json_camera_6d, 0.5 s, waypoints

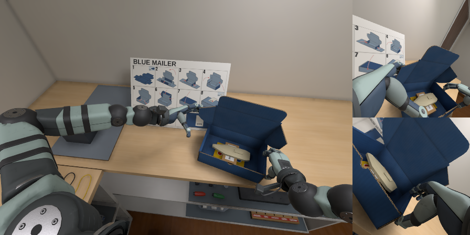R 312 167 564, 7 41 91, 20 -90 40, 63, tips 12 2 104, 18 77 105, 3 79 106, -11 77 102. L 81 19 569, 84 54 -3, -44 65 -62, 81, tips 13 31 88, 18 -111 89, 3 -111 91, -11 -111 87. Base. Head 28 47. Camera 1415, 0 -68 -73
{"right": {"position": [0.312, 0.167, 0.564], "rotation": [-0.978, -0.153, 0.143, 0.199, -0.897, 0.395], "gripper": 0.063, "thumb": [0.012, 0.002, 0.104], "index": [0.018, 0.077, 0.105], "middle": [0.003, 0.079, 0.106], "ring": [-0.011, 0.077, 0.102]}, "left": {"position": [0.081, 0.019, 0.569], "rotation": [0.311, -0.532, -0.788, -0.440, 0.654, -0.615], "gripper": 0.081, "thumb": [0.013, 0.031, 0.088], "index": [0.018, -0.111, 0.089], "middle": [0.003, -0.111, 0.091], "ring": [-0.011, -0.111, 0.087]}, "base": [0.000, 0.000, 0.000], "head": [0.488, 0.820]}

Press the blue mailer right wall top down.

{"right": {"position": [0.314, 0.175, 0.572], "rotation": [-0.978, -0.152, 0.140, 0.198, -0.881, 0.431], "gripper": 0.061, "thumb": [0.013, 0.002, 0.104], "index": [0.018, 0.077, 0.105], "middle": [0.003, 0.074, 0.108], "ring": [-0.011, 0.078, 0.102]}, "left": {"position": [0.135, 0.055, 0.541], "rotation": [0.349, -0.624, -0.699, -0.087, 0.722, -0.687], "gripper": 0.081, "thumb": [0.013, 0.031, 0.088], "index": [0.018, -0.110, 0.091], "middle": [0.004, -0.110, 0.091], "ring": [-0.011, -0.110, 0.088]}, "base": [0.000, 0.000, 0.000], "head": [0.488, 0.820]}
